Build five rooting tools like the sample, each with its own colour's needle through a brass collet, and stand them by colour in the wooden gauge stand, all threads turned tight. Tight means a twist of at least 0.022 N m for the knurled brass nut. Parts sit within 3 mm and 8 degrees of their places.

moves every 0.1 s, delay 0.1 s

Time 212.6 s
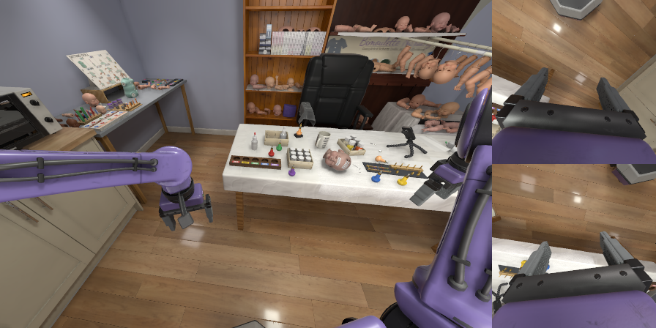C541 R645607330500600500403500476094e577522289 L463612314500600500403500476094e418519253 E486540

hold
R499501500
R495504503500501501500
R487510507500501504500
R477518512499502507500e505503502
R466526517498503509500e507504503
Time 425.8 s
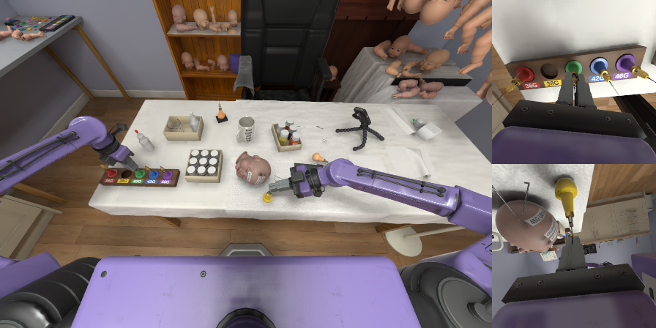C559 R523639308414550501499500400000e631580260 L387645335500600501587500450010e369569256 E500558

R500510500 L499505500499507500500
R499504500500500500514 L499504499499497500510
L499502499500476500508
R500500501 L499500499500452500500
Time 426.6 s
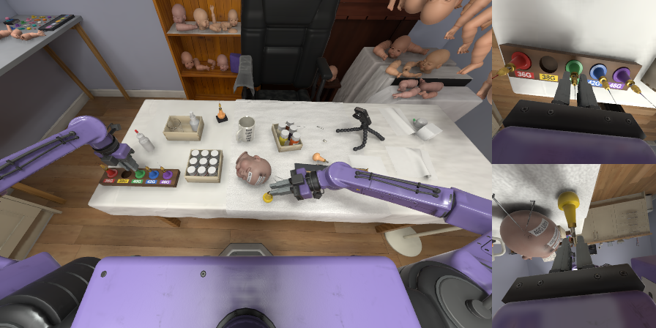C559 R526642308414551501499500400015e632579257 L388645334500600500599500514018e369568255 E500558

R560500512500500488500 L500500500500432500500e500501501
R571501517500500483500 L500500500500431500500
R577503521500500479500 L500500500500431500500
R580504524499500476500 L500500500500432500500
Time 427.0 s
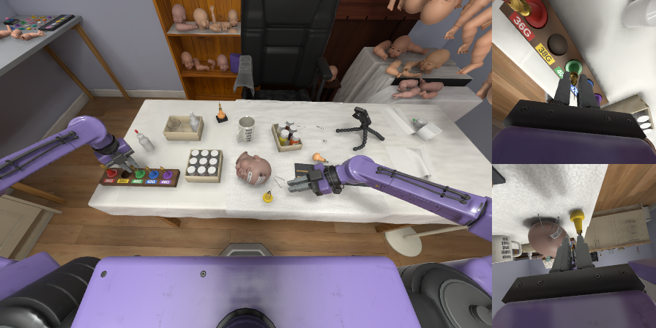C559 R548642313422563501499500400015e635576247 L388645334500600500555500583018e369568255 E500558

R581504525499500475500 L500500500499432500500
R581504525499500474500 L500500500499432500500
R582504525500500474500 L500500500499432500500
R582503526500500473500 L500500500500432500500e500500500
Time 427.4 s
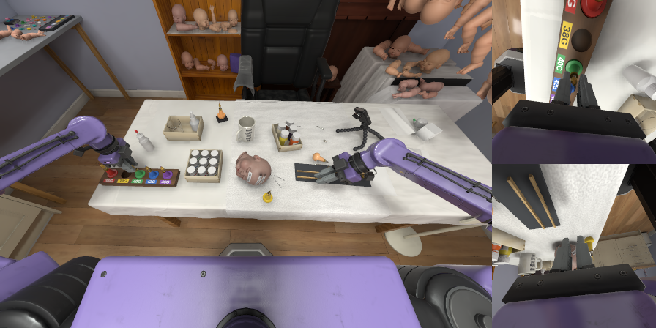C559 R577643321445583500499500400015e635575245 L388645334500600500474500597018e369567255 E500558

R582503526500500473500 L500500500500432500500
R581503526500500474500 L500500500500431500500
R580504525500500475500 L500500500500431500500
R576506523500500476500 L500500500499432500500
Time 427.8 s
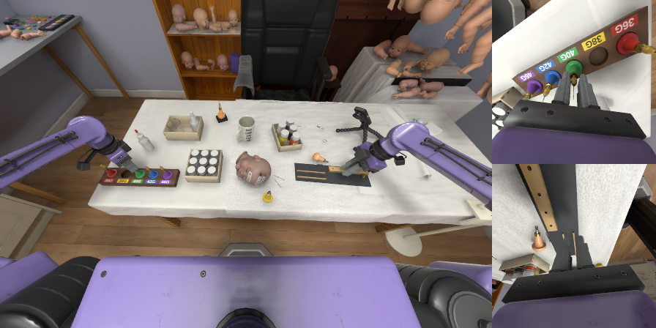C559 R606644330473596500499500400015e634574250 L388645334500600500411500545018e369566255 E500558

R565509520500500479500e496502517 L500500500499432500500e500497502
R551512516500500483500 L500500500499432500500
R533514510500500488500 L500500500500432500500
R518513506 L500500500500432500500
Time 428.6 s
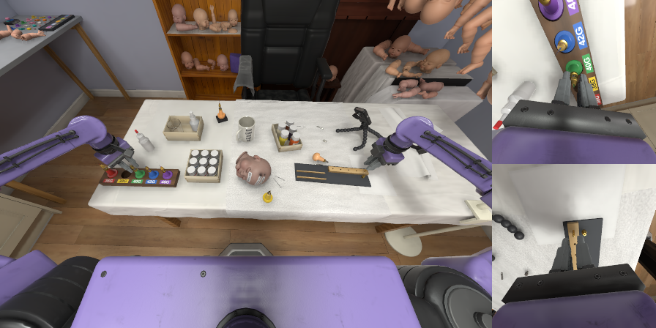C559 R631650338499600500499500400015e633575256 L387645334500600500467500406018e370565256 E500558

L500500500500455500500
hold
L500500500
hold
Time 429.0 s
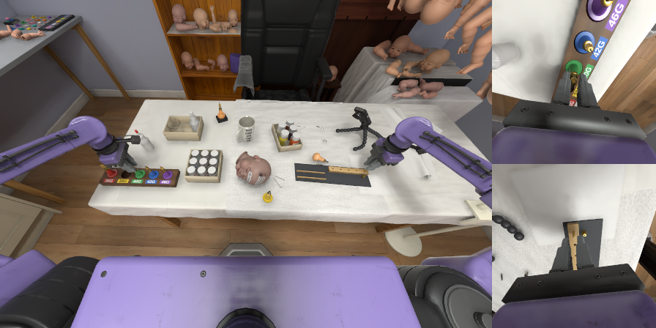C559 R631651337500600500499500400015e633575256 L387645334500600500516500401018e370563256 E500558

hold
hold
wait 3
R500504499 L500500500500476500500
R500509499 L500500500500456500500
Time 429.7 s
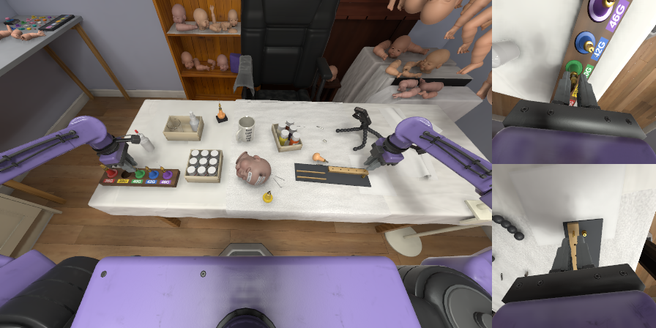C559 R631650338500600500499500400015e633575256 L388645334500600500517500401018e370563256 E500558

R500513499 L500500500500459500500e501497502
R500514500 L500499500500482500482
R500510500 L500501500500518500500
L500502500500545500500
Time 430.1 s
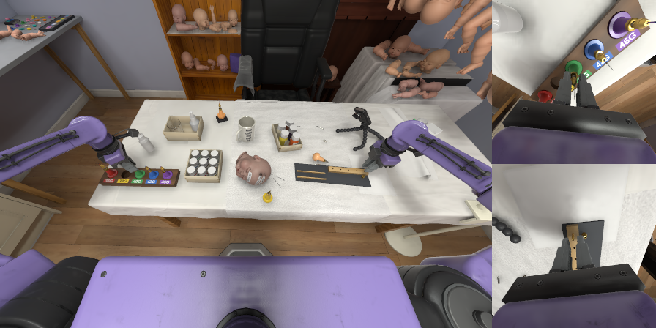C559 R631655337500600500499500400015e632576257 L387645334500600500553500415010e370562257 E500558

L500502500500562500500e499507500
R500500500500500500486 L500503500500568500500
L500504500500569500500
L500505499500569500500
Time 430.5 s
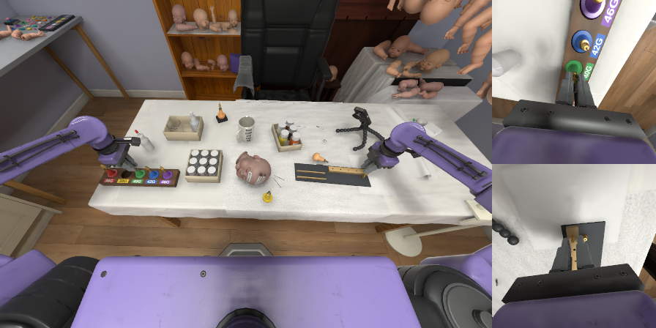C559 R631656337500600500499500400004e632576257 L387645335500600500482500402010e370564257 E500558

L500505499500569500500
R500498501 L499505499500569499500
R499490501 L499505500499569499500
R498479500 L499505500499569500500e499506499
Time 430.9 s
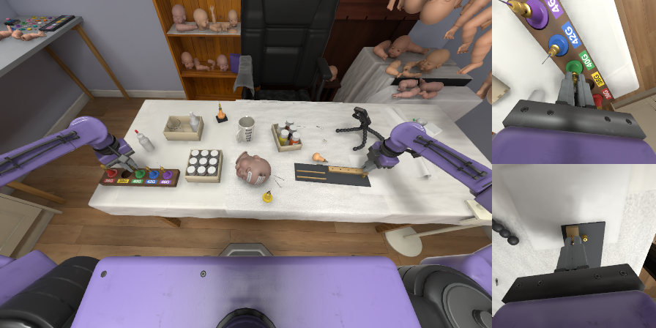C559 R631655337500600500499500400004e632576257 L387645335500600501415500448010e369565256 E500558

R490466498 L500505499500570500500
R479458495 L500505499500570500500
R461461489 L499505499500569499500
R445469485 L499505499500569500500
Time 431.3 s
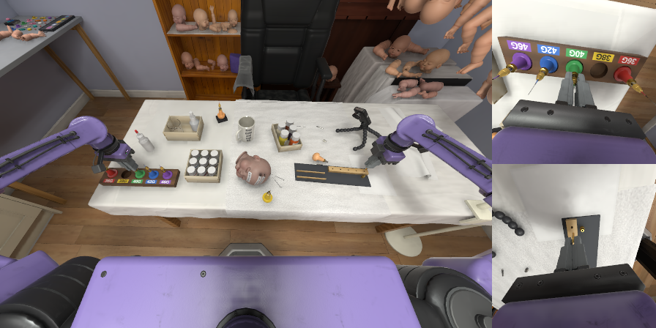C559 R626643336500600500499500400005e633574253 L387645335500600500405500530010e369567256 E500558

R433478481 L499505500500569500500
R427482480 L500505500500570500500
R424484478 L500505500499569500500
R423484478 L500505499499569500500
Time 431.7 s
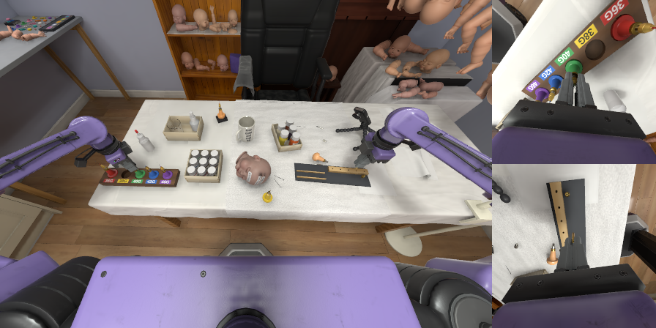C559 R603635330501600500499500400004e633572253 L387645335500600500459500591010e369567256 E500558

R423485478e495497520 L499505499500569500500
R423485478e492496528 L499505499500570499500
R423485478 L499505499500570499500
R423484478 L500505500499569500500
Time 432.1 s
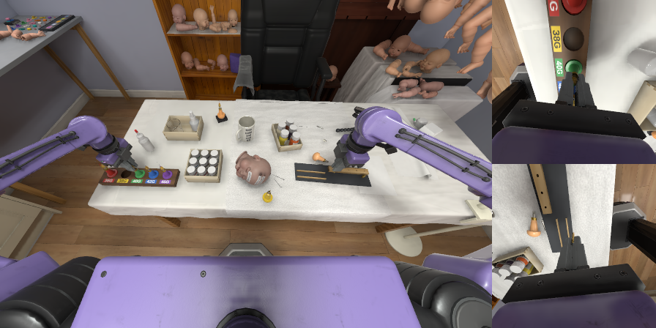C559 R576629322501600500499500400004e631570261 L387645335500600501541499591010e369568256 E500558

R423485478 L500505500500569500500e499506500
R423484478 L500505499500569500500e499507498
R423485478 L499505499500569499500
R424485479e456479552 L499505499500569500500
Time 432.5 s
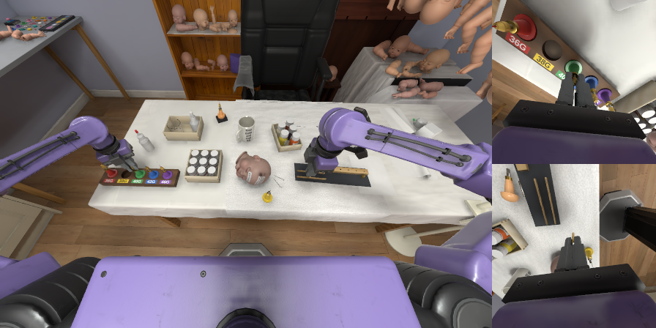C559 R550624314501600500499500400004e622564278 L387645335500600501596500529010e369569255 E500558

R430492480e455484547 L499505499499569500500
R440500483e457490539 L499505499499566500500
R458508488e468497527 L500505500499546500500
R476512494
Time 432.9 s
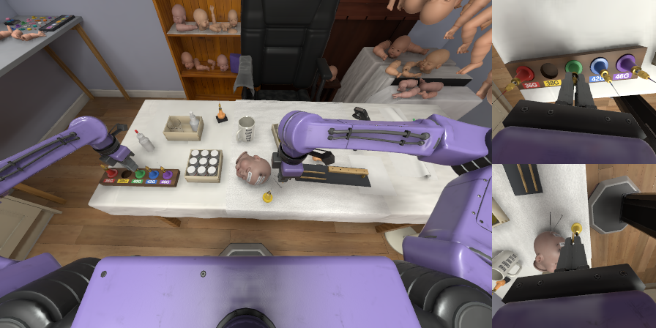C559 R526621308501600500499500400004e607559293 L387645335500600500587500450010e369570255 E500558

R489510497 L500505499500507500500
R496506500
hold
hold
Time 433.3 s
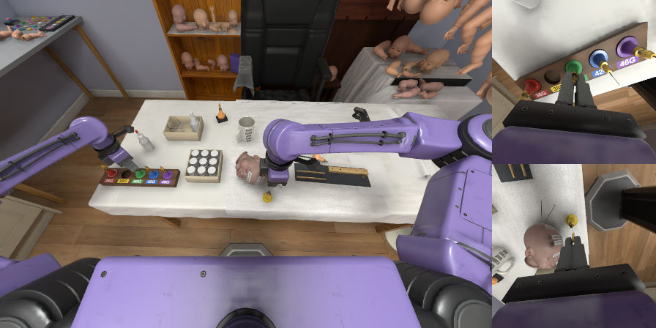C559 R522624307500600500499500400004e605561295 L387645335500600501580501441010e369570255 E500558

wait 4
R499501501
hold
hold
hold
R500501501
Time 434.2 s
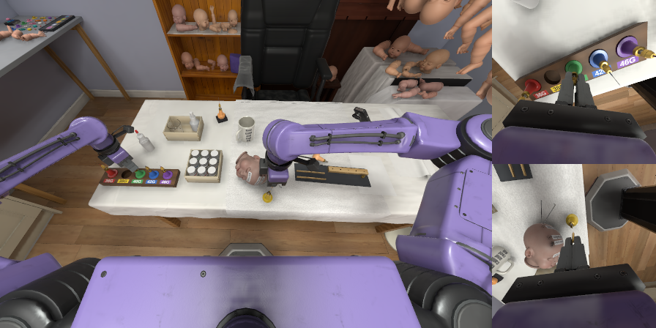C559 R522625307500600500499500400004e605561295 L387645335500600501580501441010e369570255 E500558

R500502502
hold
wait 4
R499501500
R499502500
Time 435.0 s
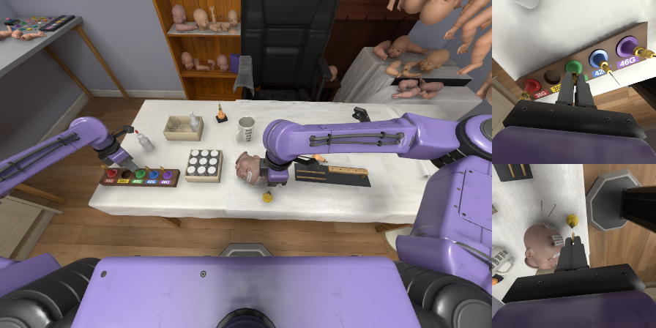C559 R522625307500600500499500400004e605561295 L387645335500600501580501441010e369570255 E500558

R499505500
R499507501
R498511502
R497514503
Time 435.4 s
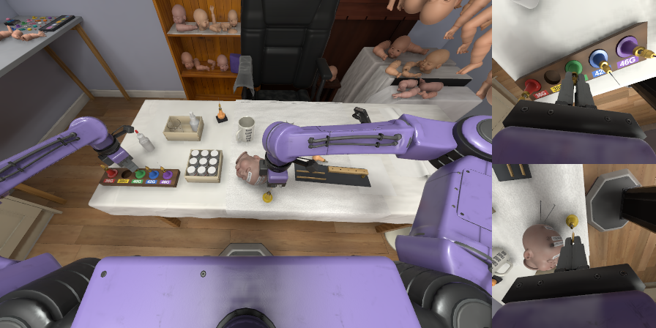C559 R522627307500600500499500400004e604562295 L387645335500600501580501441010e369570255 E500558

R497518504
R498521503e499514503
R498520502e498514503
R499517501501500500500e499513502
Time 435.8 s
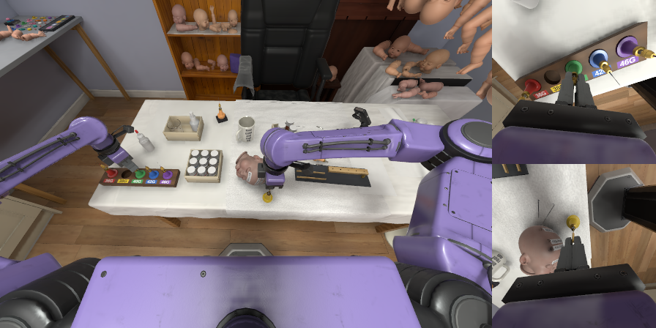C559 R521634308500600499499499400004e603566297 L387645335500600501580501441010e369570255 E500558

R499510501e500507501
Re501502500
hold
hold
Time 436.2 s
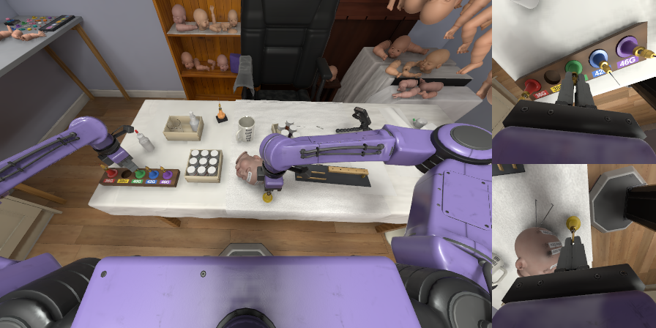C559 R521637308500600500499500400004e603568297 L387645335500600501580501441010e369570255 E500558

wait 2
R500501501
R500502501
R500503501
R499504501
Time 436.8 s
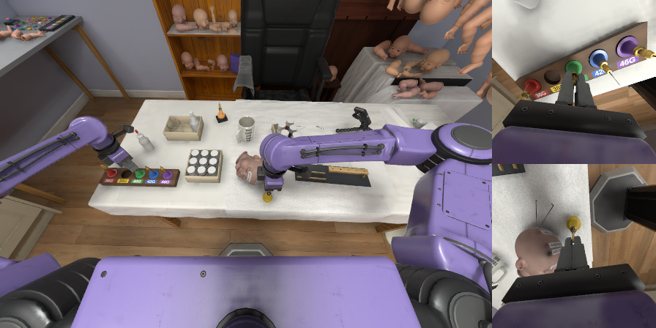C559 R521637308500600500499500400004e603568297 L387645335500600501580501441010e369570255 E500558

R499505501
hold
R500502500
hold
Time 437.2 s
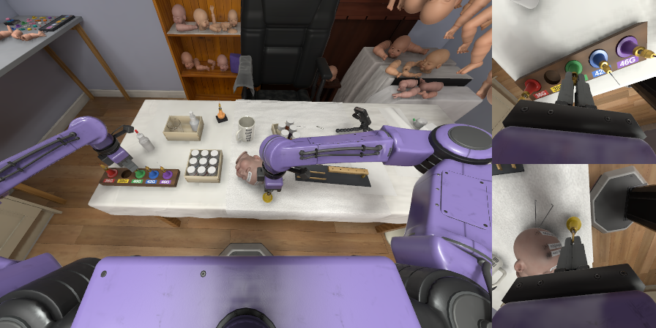C559 R521638308500600500499500400004e603568297 L387645335500600501580500441010e369570255 E500558

hold
hold
R499506501 L499502500499476499510
R499512501 L499500500499452499508
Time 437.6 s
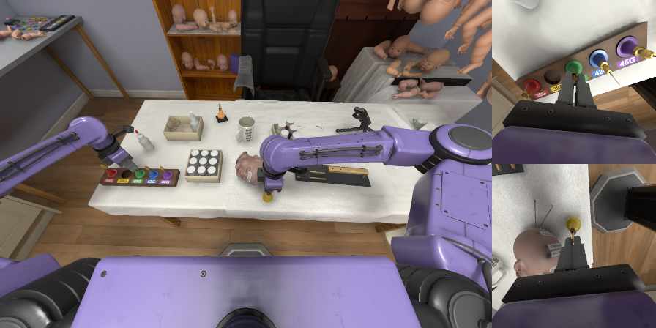C559 R522639308500600500499500400004e603569297 L387645334500600500584500446021e369570255 E500558

R499516500 L499497501500435500500
R500515500 L500497500500432501500
R501510499 L501499499500432500500
R501505500500500500514 L501500500500432500500
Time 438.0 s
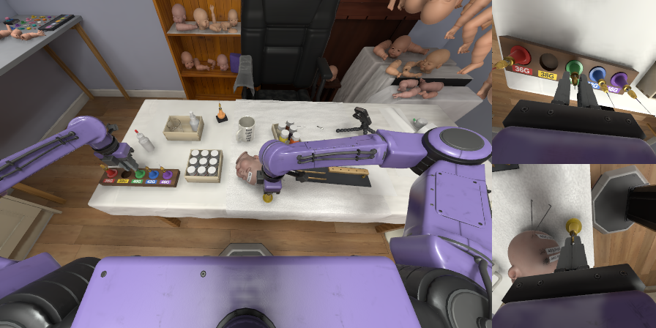C559 R521644308500600500499500400004e603570297 L387645334500600500599500514018e369569255 E500558

L500500500500431500500
R500499500 L500500500499431500500
R500490500e501498499 L500500500499432500500
R501479500e502491498 L500500499500432500500
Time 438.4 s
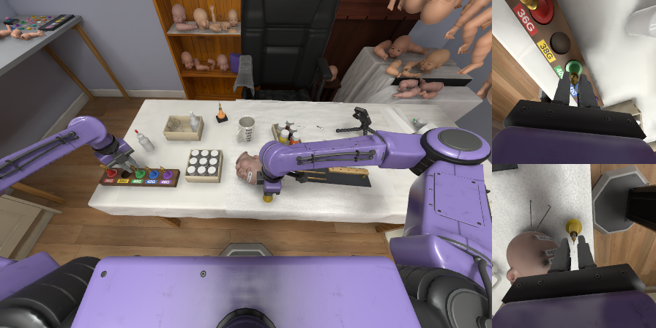C559 R522643308500600500499500400018e603571297 L388645334500600500546500589018e369568255 E500558

R506466501500498500500e508484493 L500500500500432500500e499501499
R513458503500494500500e514480488 L500500500500432500500
R531466506500487500500e529488476 L500500499499432500500
R549481510500480500500e539500465 L501499500500431500500
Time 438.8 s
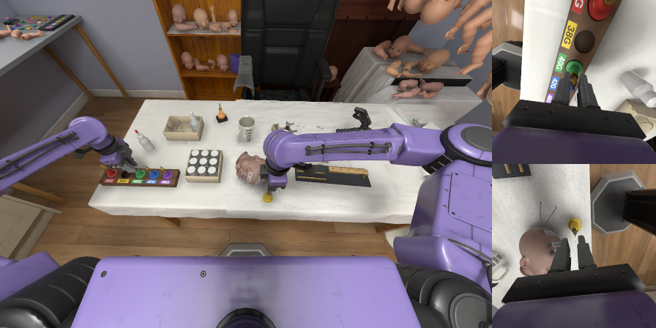C559 R526630309500600501506501400018e608565293 L388645334501600500464500593018e370568255 E500558

R565499513499475500500e548514454 L501499500500431500500
R573508515499472500500e548519446 L501500500500432501500
R577513516500470499500e542519443 L500500500499432500500
R578515516500469499500 L500500500499432500500
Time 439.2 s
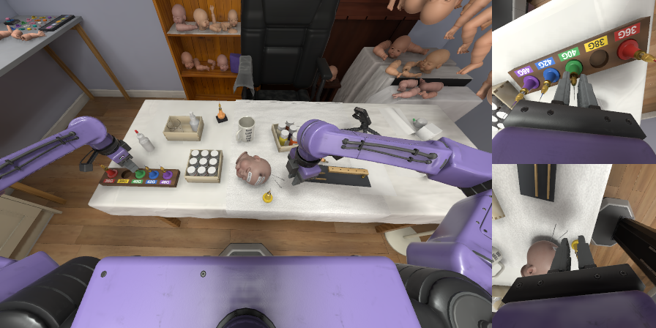C559 R550631314499600500537500407018e624571275 L387645334500600500406500535018e369567255 E500558

R578515516500469499500 L500500500500432500500
R578515516500470499500 L500500500500432500500
R578515516500470499500 L500500500500432500500
R578515516500469499500 L500500500500431500500
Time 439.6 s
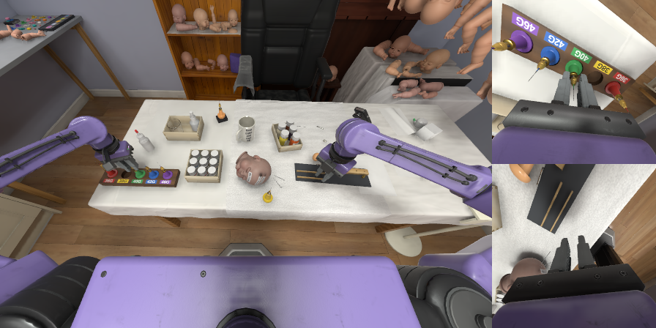C559 R574636319499600500565500424018e631573261 L388645334500600500407500463018e370566256 E500558

R578515516500469499500 L500500500500431500500e500499500
R578515516501469499500 L500500500500432500500
R578515516501470499500 L500500500500432500500
R577515516500470500500 L500500500499432500500
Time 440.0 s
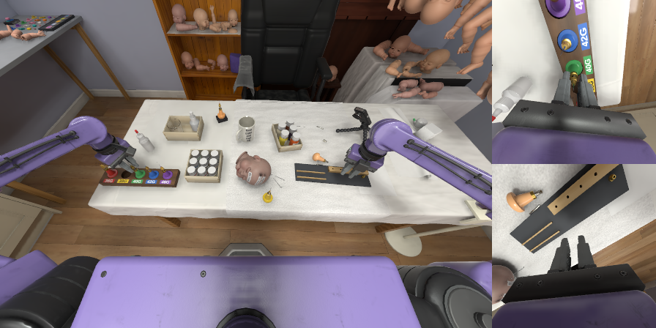C559 R605642325500600500591500458018e635574248 L388645334500600500476500403018e370565256 E500558

R570519515500473500500 L500500500500432500500
R560523513500477499500 L500500500500435500500e501496501
R541524508501484499500 L500500500500455500500
R524521504501490499500 L500500499500481500482
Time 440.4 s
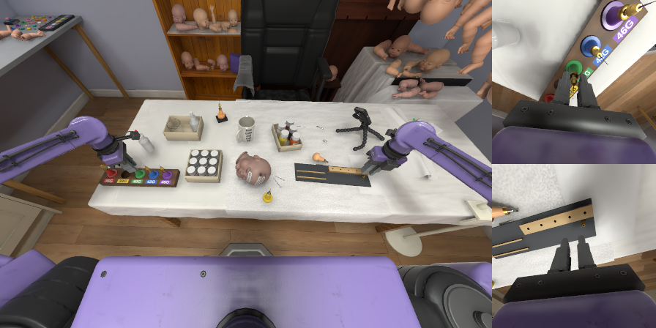C559 R625648330499600499599500484018e634575248 L387645334500600500546500411018e370563257 E500558

R510513502 L499501500500517500500
L500502500500545500500
L500503500500562500500
L500504500500564500500
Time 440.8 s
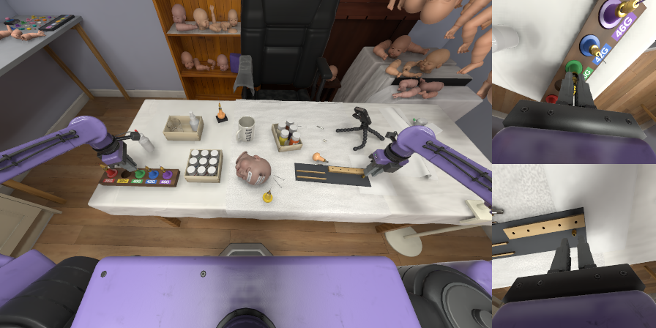C559 R629652330500600500600500490018e634575249 L387645335500600500514500401010e370563257 E500558

L500504499500546500500
hold
hold
hold
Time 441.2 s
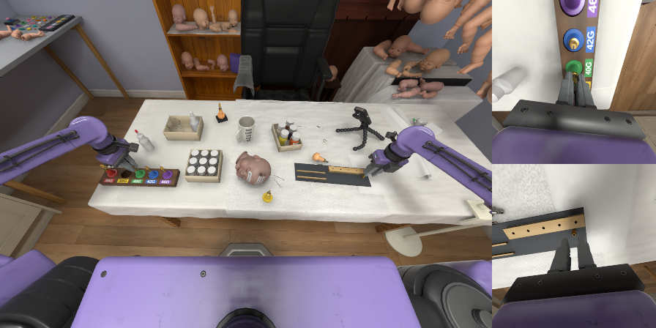C559 R629652330500600500600500490018e634575250 L387645335500600501475500403010e370564257 E500558

hold
R500507500 L499505500499524499500e499505499
R501514499 L499506500499548499500
R501522499 L499507499500565500500
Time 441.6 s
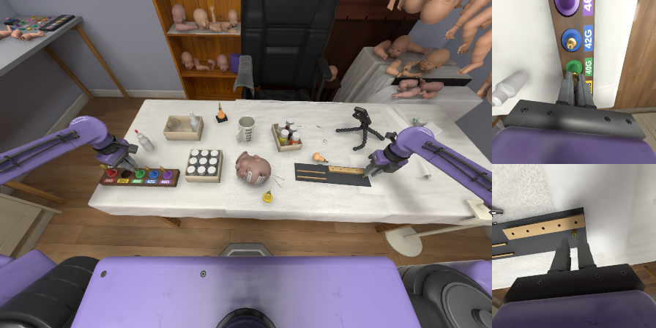C559 R629653330500600500600500490018e634575250 L387645335500600500460500408010e370564257 E500558

R500523500 L500507499500568500500
R499520501 L500506499500569500500
R499515501 L499506499499569500500
L499506499499569500500
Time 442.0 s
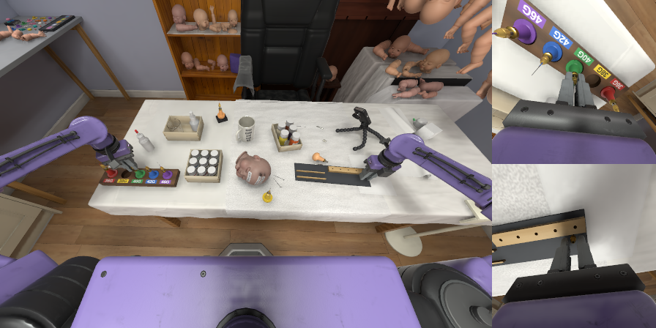C559 R630661330500600500600500490018e634576252 L387645335500600501405500467010e369566257 E500558

L499506499499569500500
L499506499500569500500
R499500501500500500482 L499506499500569499500e499506499
L499506499499569500500e499507499
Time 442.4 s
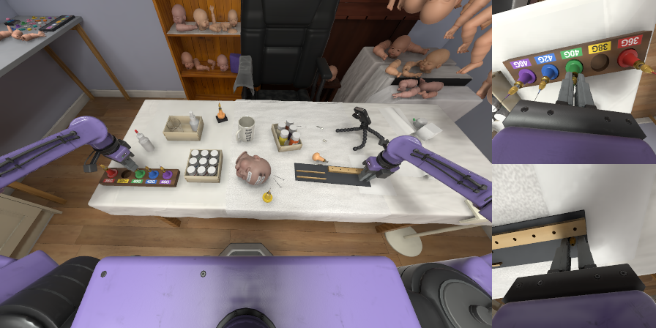C559 R630663330500600500600500490018e633577252 L387645335500600501413500549010e369566256 E500558

L499506499499569500500
L499506499500569500500
R499498501 L499506499500569500500
R499491501 L499506499500569500500
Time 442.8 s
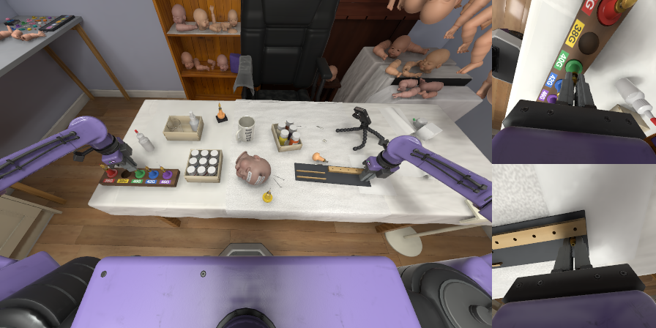C559 R630663330500600500600500490010e633577252 L387645335500600501479500598010e369568256 E500558

R498481501 L499506500499569500500
R492468499500504500500 L499507500499569500500
R481459497499508500500 L499507499500569500500
R463461493499516500500 L499506499500569500500
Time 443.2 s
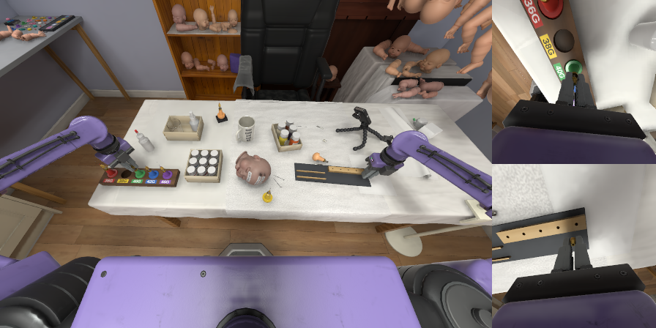C559 R627653330500600501599500486010e634575249 L387645335500600500568500574010e369568256 E500558

R446468490499522500500 L499506499500569499500
R433476487499528500500 L499507499499569499500
R426481485499531500500 L499507499499569500500
R423484484499533500500 L499507499500569500500
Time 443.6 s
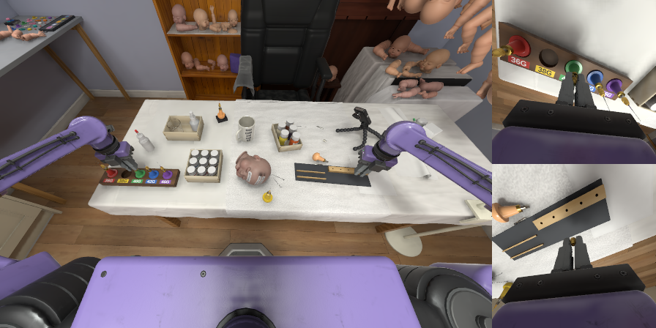C559 R610644326500600501592500461010e634574247 L387645335500600500600500509010e369569256 E500558

R422485484499533500500e496500520 L499506499500566500500e499502499
R422484485500534500500e494499527 L499507499499546500500e499504500
R421485485500534501500e490498534 L499506499499524500500
R421485485500533501500e487496541
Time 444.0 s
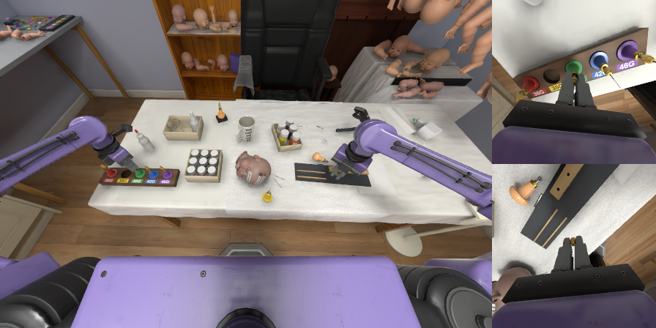C559 R579637320501600501565500424010e632574257 L387645335500600501581501442010e369569256 E500558

R422485484499533501500e481495548 L499506499499502499510
R422484484499533501500 L499503499
R422484484500533501500 L499498500
R423484484500533501500
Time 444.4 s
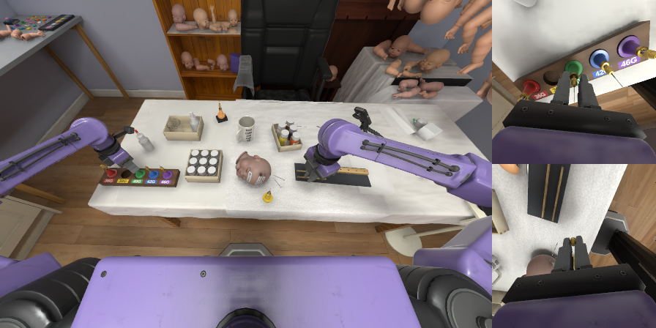C559 R552632314501600500529500404010e625570274 L388646334500600500580499440020e369570255 E500558

R425486484500533501500e452479556 L501496500
R433493485499529501500e453484548
R443501488499524501500e457490538
R462509492500516501500e468497525
